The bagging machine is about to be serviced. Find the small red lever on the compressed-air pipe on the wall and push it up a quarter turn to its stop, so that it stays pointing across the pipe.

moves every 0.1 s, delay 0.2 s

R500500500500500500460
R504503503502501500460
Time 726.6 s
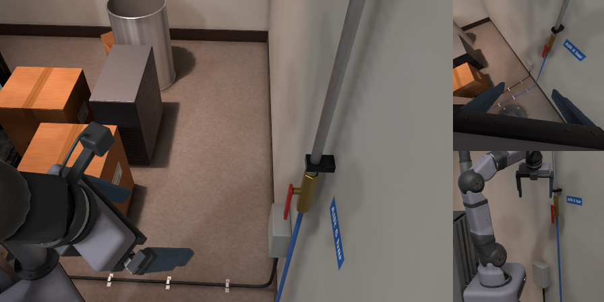C549 R476623324532585542572507431128e382591295

R510509507506502499460
R518515511508504498460
R523518514510506496460
R526521516510507495460
R526521516509509494460
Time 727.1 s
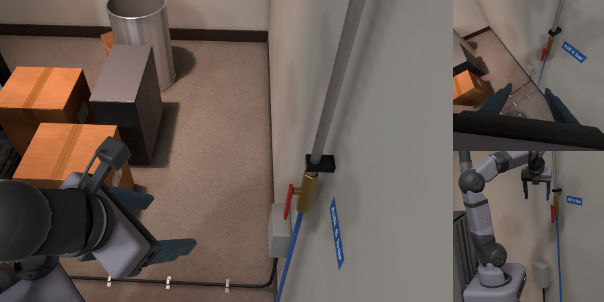C549 R483629329537579550568513428088e382591296

R527521515509510493460
R527521514508510492460
R528521513507512491460
R529521513505514489484
R528521512503514488500
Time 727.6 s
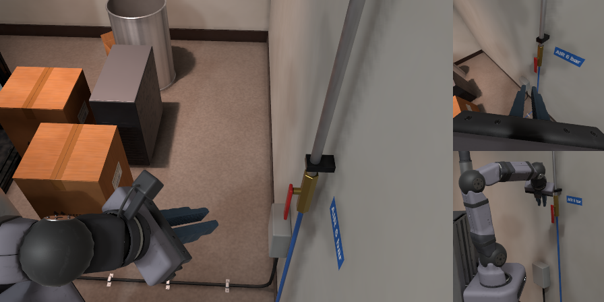C549 R498641337555565553556518419004e382591294

R527521511501514488500
R527522509499514490500
R526522510498513492500
R526522511498512493500
R526523510497512495500
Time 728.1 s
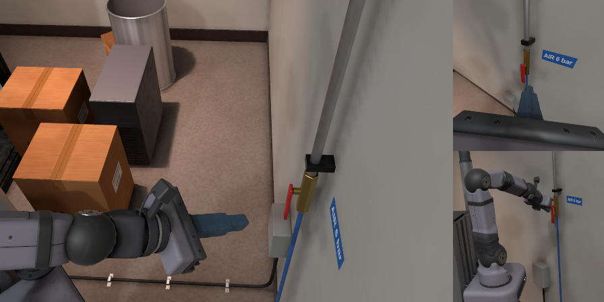C549 R513653343578551536537510408000e389590294

R525524510497512496500
R524524509496511497500
R521522508496509498500
R518520507497508498500
R514516505498507499500
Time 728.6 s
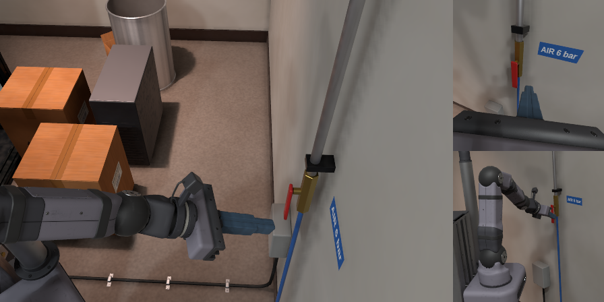C549 R526666348586548516517502402000e408592304

R510512503499505499500
R506507501
R502503500500501500500
hold
hold
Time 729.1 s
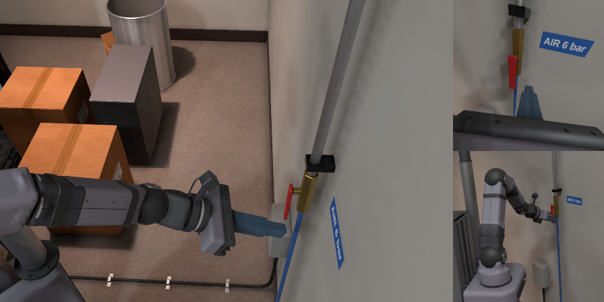C549 R531672350588547508509500400000e416594310

R501500502
R508502511
R515503519
R512503518
R505501513
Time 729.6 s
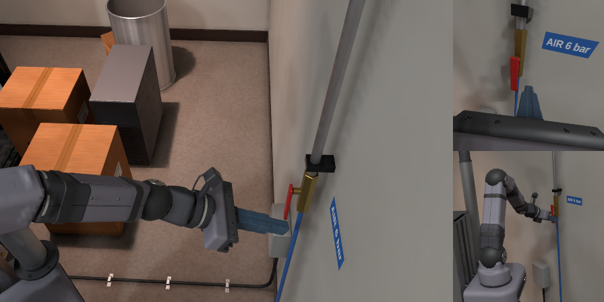C549 R534673354588547508509500400000e419596312

R500500513
R500503516
R501502522
R501501525
R501498527
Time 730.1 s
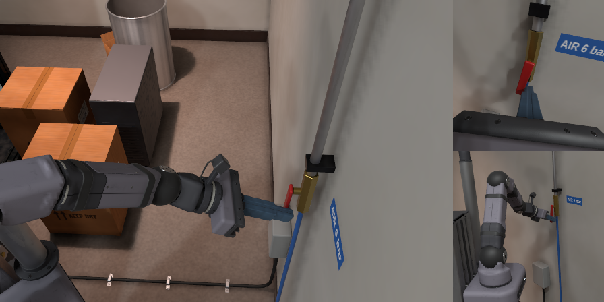C549 R536673362588547508508500400000e422599317

R501493529
R501487527
R501483524
R501481521
R501480516
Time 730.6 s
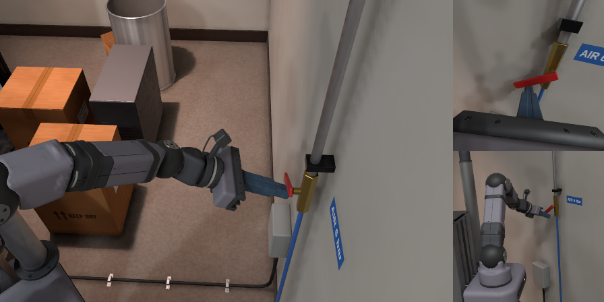C549 R536667376588547508509500400000e423601323

R501482511
R501485507
R501488503
R501491501
hold
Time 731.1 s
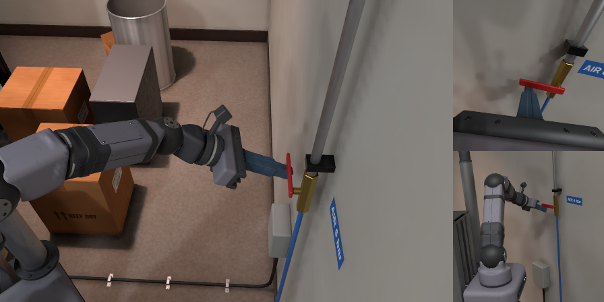C549 R536661380588548508509500400000e422601323

R501493501
hold
hold
R494499501
R485504501
R470506500
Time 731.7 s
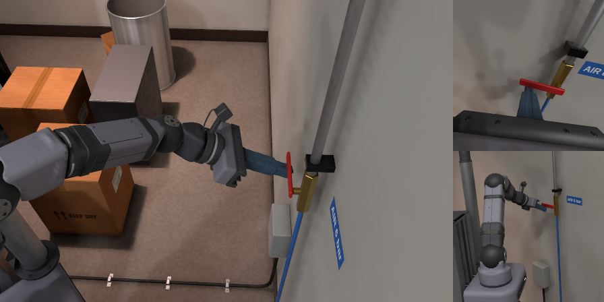C549 R536661380587548508509500400000e422601323

R460503501499500500540
R454499501499500500540
R455499501500500500540
R463500501500500500540
R473500500500501501540
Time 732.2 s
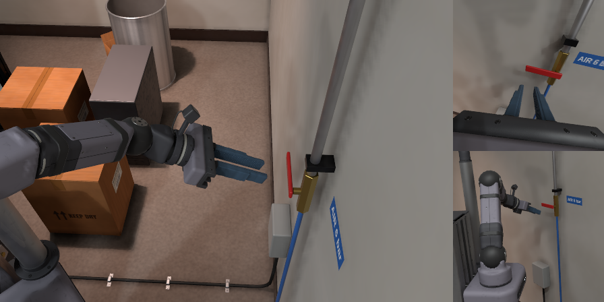C549 R517662381588547509510500400052e411596318

R485501500500501501540
R495501500499500500536
hold
hold
hold
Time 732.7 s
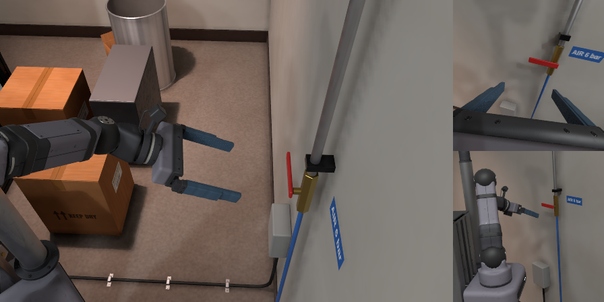C549 R507662381588546508510500400128e408594317

hold
hold
hold
hold
hold
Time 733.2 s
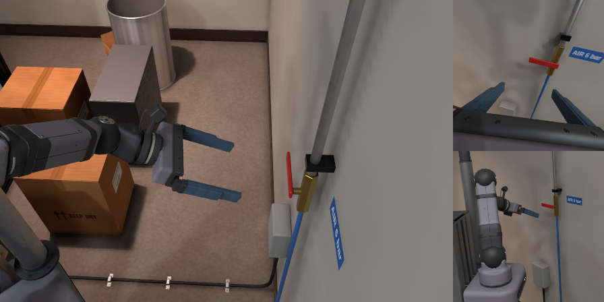C549 R507662381588547508510500400128e408594317

hold
hold
hold
hold
hold
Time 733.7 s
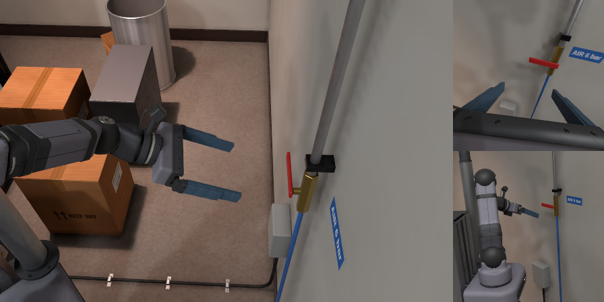C549 R507662381588547508510500400128e408594317

done
